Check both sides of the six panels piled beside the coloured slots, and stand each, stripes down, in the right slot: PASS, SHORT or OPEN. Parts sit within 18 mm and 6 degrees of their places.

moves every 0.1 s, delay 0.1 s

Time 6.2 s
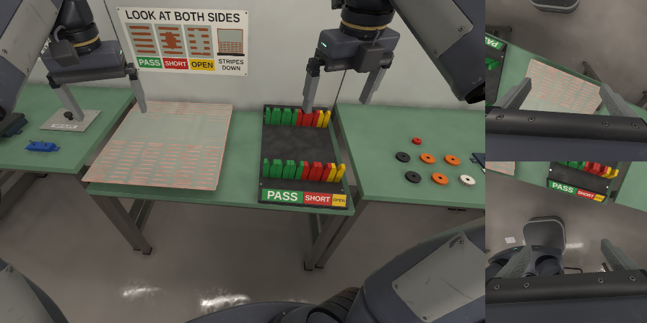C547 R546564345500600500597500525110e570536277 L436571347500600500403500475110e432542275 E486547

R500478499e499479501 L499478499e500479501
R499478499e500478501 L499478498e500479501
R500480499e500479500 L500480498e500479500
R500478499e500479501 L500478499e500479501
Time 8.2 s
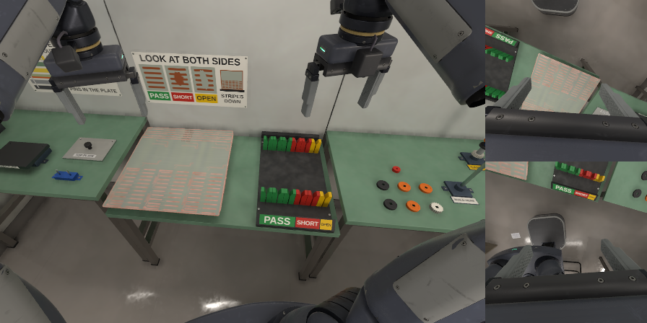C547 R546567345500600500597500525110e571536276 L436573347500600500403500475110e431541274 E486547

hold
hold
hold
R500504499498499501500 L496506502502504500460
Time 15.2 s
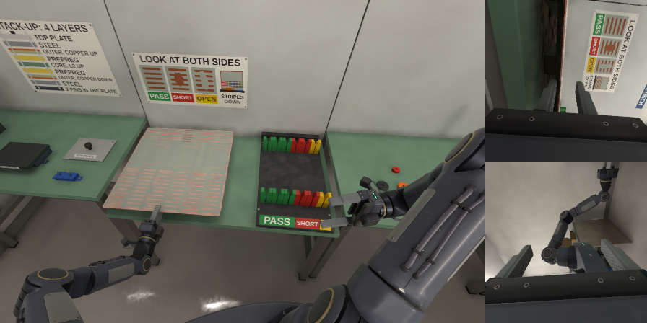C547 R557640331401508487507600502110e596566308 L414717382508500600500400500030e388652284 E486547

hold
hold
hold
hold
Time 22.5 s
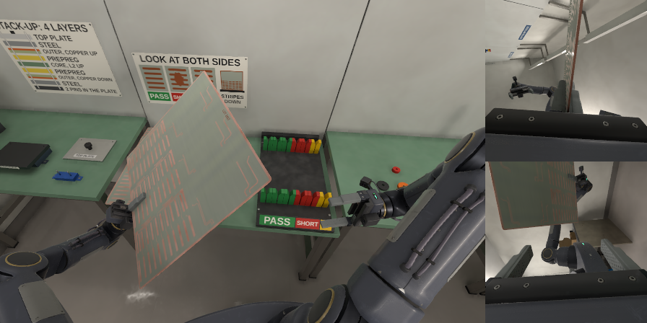C547 R557640331401508487507600502110e596565308 L427654356571435527439424476002e383634287 E486547

L505494499501502495500
hold
hold
L500496499501500497500
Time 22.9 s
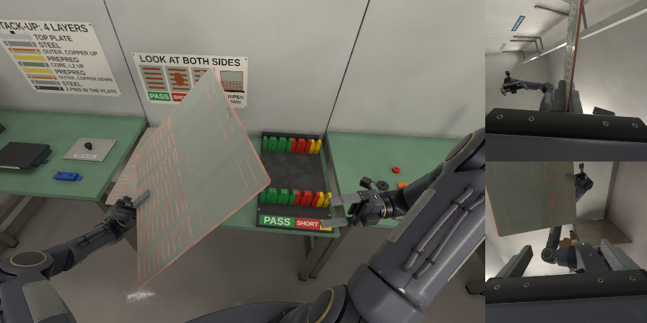C547 R557640331401508487507600502110e596565308 L429652356570432523436426479002e384636287 E486547

hold
L500497499501501496500
L499496499
hold
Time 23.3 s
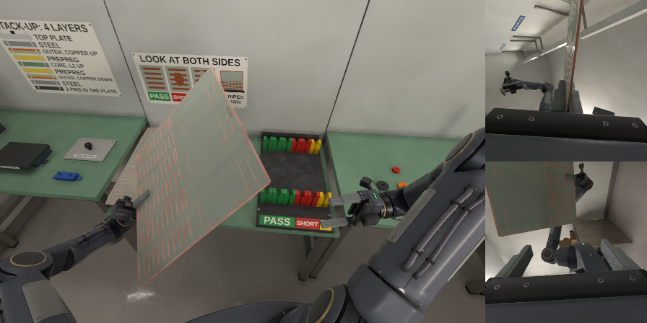C547 R557640331401508487507600502110e596565308 L429652356570432523435427479002e384636288 E486547

hold
L500497498
hold
R499498500500500500460
R494492504501501498460
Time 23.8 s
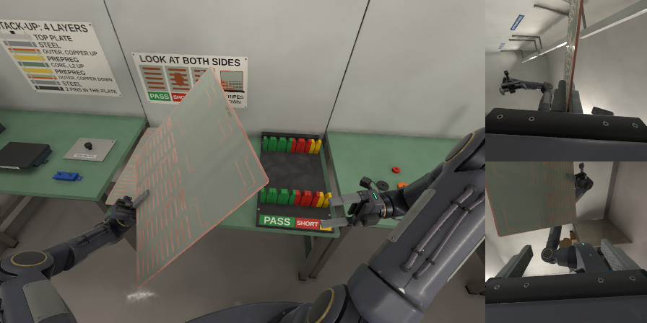C547 R557640331401508487507600502110e596565308 L429652356570432523435427479002e384636288 E486547

R488484510503502496460
R481475516504503494460
R476469521504504492460
R473464524505505491472
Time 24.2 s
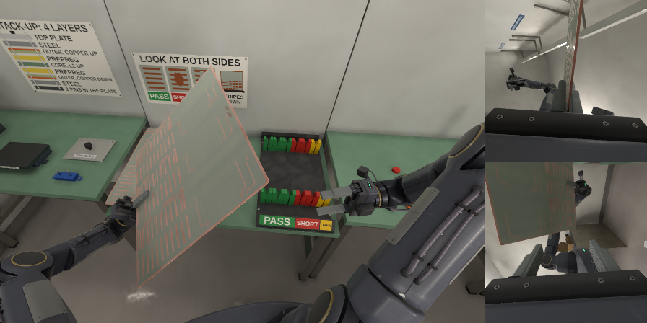C547 R550631337402516491516599506070e589556303 L429652356570432523435427479002e384636288 E486547

R473463526505505491500
R473462527505505491500
R473462527506505491500
R472462526506506491500
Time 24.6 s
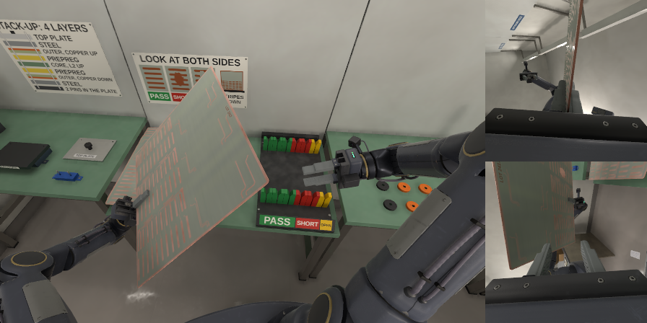C547 R538615349405530499530595512046e581545292 L429652356570432523435427479002e384636288 E486547

R473463526505506491500
R472462526505505491500
R472462526506505491500
R472464525506506491500
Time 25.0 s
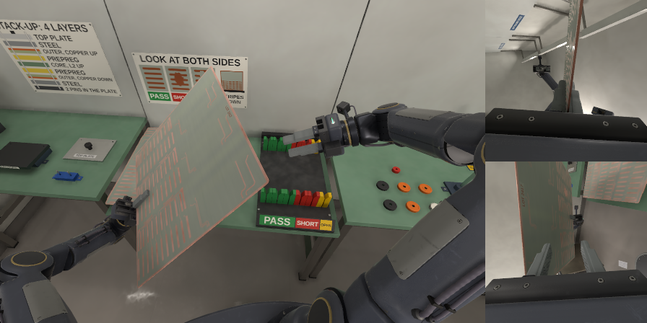C547 R527600360410542509543589516046e576540284 L429652356570432523435427479002e384636288 E486547

R471463525506506491500
R469464524506506490500
R467466522506506490500
R463477512506506490500
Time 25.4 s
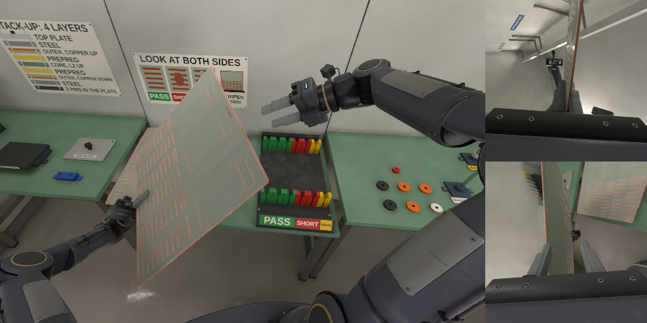C547 R513585370418553520557580519046e573538282 L429652356570432523435427479002e384636288 E486547

R460491502506505491500
R458509496504504494500
R461523495502502497500
R466528495
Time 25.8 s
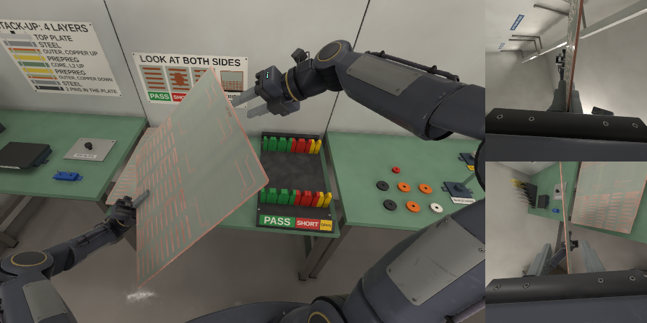C547 R496588371424559528565573521046e571538283 L429652356569432523435427479002e384636288 E486547

R474524496500500500460
R480519496500500500460
R484516496500500500460
R492508498501500500463
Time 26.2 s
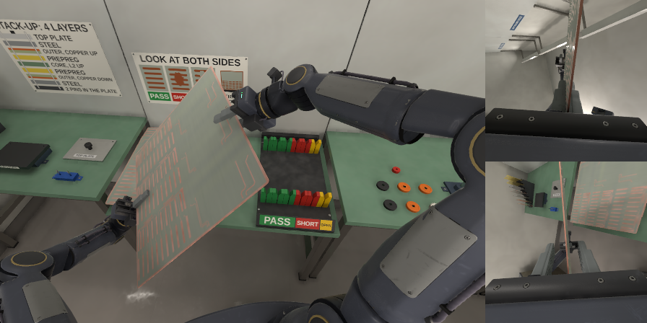C547 R487596370425560528565573521030e569538287 L429652356569432523435427479002e384636288 E486547

hold
hold
R501499498
hold
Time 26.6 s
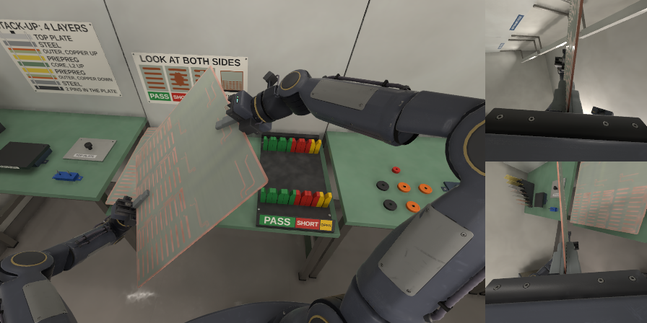C547 R486597369425559528565573521001e569539288 L429652356569432523435427479002e384636288 E486547

hold
L501497499501500498500
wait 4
R501499499
hold
hold
L500498498500500501540
L500498498500500501540
L501499499500500500540
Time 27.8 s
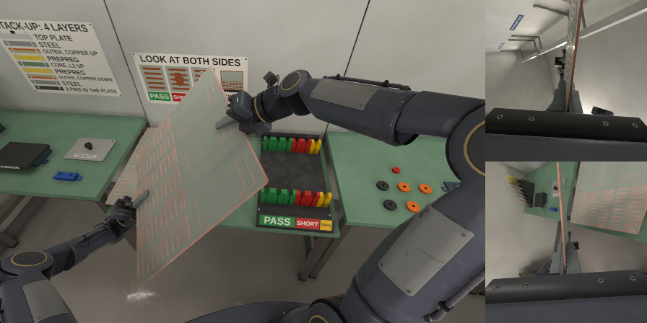C547 R486597369424559528565573521002e569539288 L429652356570432523435427479002e384636287 E486547

L502499500500500500540
L501499499500500500533
hold
hold
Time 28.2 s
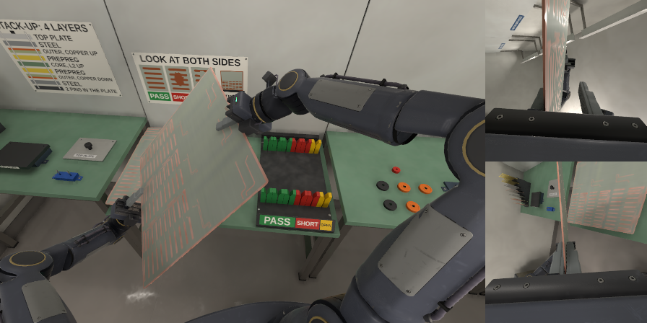C547 R486598369427562528568570521002e568538288 L429652356569432523435427479047e384636287 E486547

hold
R505492500 L497504498499498501500
R512485501 L489512497498495503500
R522478504500501502500 L480520495495491505500
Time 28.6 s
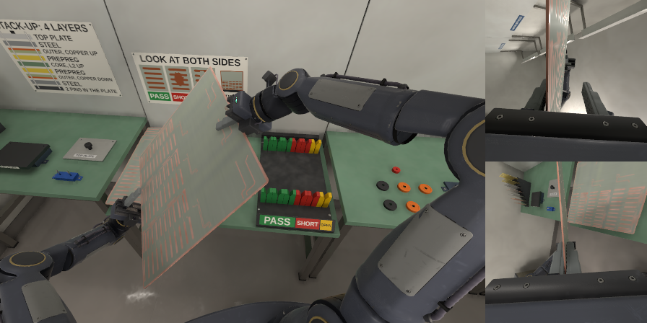C547 R487597370426562528567571521002e569538287 L428653355569433525436426479052e383636286 E486547

R532472507502503499500 L473528494493487506500
R536475507504504495500 L473530493492485506500
R537484506505506490500 L476530494491484507500
R530493503505506488500 L483527495491484507500
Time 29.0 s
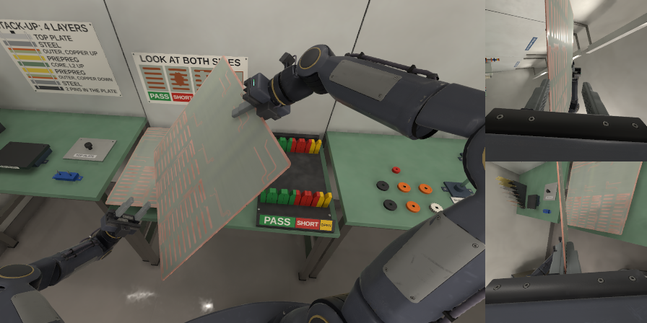C547 R501588373434568532575563520002e571537282 L417665353568442544447419476052e378637277 E486547

R526498504505506487500 L486526496491484507500
R524501505504506487500 L489525496491484507500
R524503506503506488500 L490525496491484508500e490499480
R528505510503506487500 L491525497491484508500e491500480
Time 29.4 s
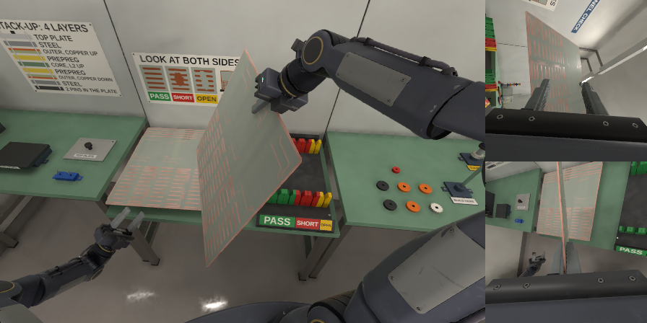C547 R511588375454578542588544516002e571536279 L412675352562454564459412476052e374636272 E486547

R530507514503506487500 L492524498492485507500
R535508521502507487500 L493526500492485507478
R540509528501507487500 L495527502491484507500
R544509533501507489500 L498529506491484507500
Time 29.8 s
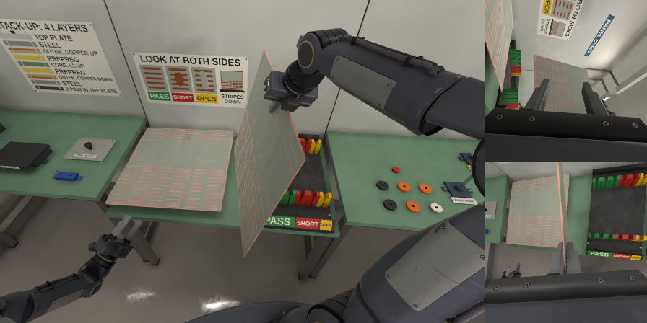C547 R523592382477585548597522507002e569537282 L408685352549469581474406479052e372637264 E486547

R543508534502506492500 L501530510491484507500
R542505535502505494500 L506532517491484507500
R544504536501505494500 L511536524491484507500
R542504537501505495500 L514536532492485507500
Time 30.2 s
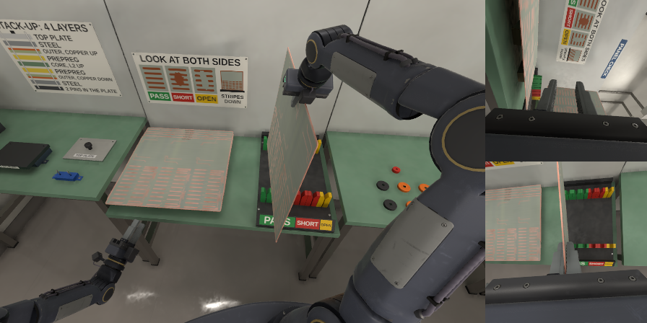C547 R541596397494587549600507499002e566539292 L408699356531485594488402488030e372642262 E486547

R540504537501505496500 L513535536492486507500e522533515
R539502537501504497500 L511530536493488505500
R536501536 L505519531495491503500
R529498532503501499500 L502509521497495502500
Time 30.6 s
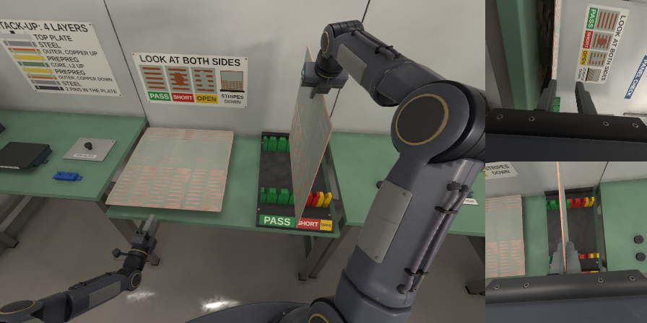C547 R560600414504588548600500492002e564548309 L414715372511498599498400498030e383657270 E486547

R522497524 L500503509
R512496514
R505496504
L500498499
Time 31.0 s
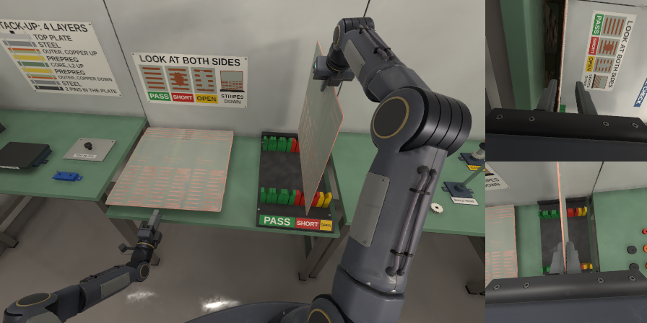C547 R568601424504587549600500491002e564553316 L414716376508500600500400500030e384658271 E486547

hold
hold
R499496499
hold
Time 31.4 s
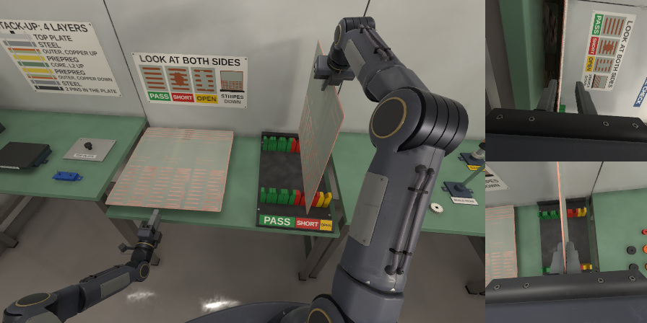C547 R568600424504587549600500491002e564554316 L414716376508500600500400500030e384658272 E486547

L500500500
hold
hold
hold
R500498506 L501500504
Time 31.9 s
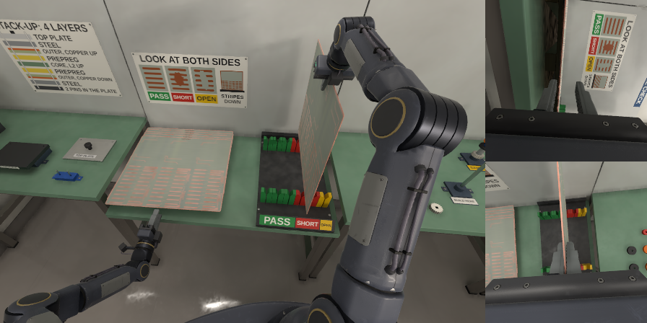C547 R568600424504587549600500491002e564554316 L414716376508500600500400500030e384658272 E486547

R501500514502500500500 L501500511500499500500
R501505522 L503500518
R502509523 L503499520
R501514515 L503499517500499500500
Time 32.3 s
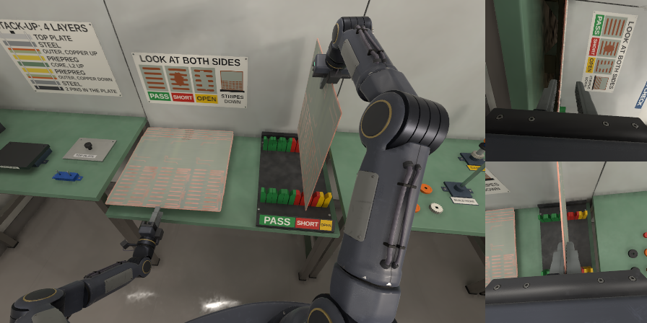C547 R568602430504586550600500491002e563559322 L414717381508500600500400500030e387658275 E486547

R501518506 L502498513500499500470
R500519500 L501498506
R500519497
R499519497
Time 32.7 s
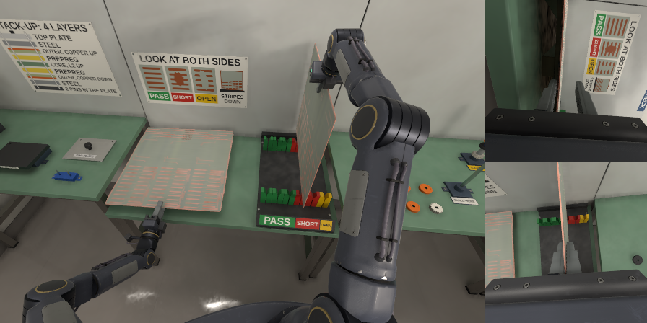C547 R568610435504586551600500491002e563563326 L415716387507500600500400500030e390659279 E486547

R500519498
R500519498 L500498499501500500500
R500519497
R499515497
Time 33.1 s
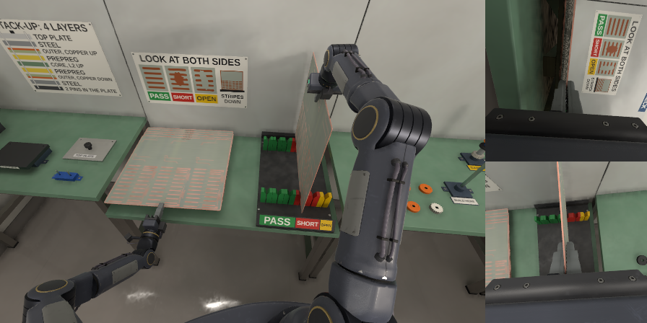C547 R569619435504586551600500491002e564564326 L415717387507501600500400501001e390659279 E486547

R500513498 L500497497
R500511499 L499498490
R500507498 L498498480
R500502497 L497498469e487502478
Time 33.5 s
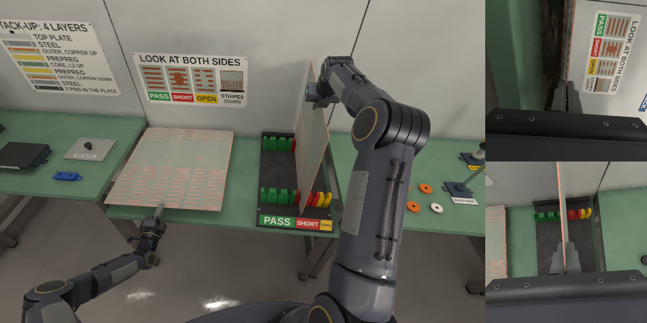C547 R568627434504586550600500491002e564565326 L415717385507501600500400501001e389659278 E486547

L497499463
R500497498 L497501467
L499503476
L499502488
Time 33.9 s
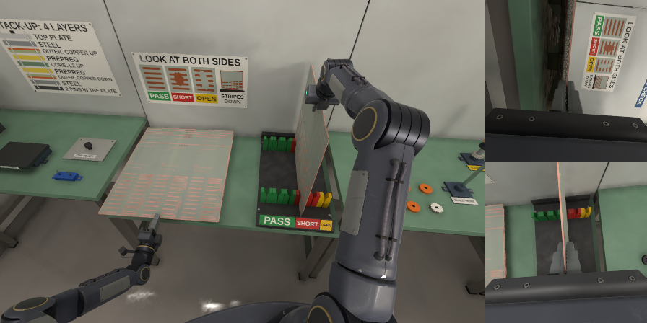C547 R568628434504586550600500491002e564565327 L414717372507501600500400501001e383658269 E486547

hold
L500499499
hold
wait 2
R499496498
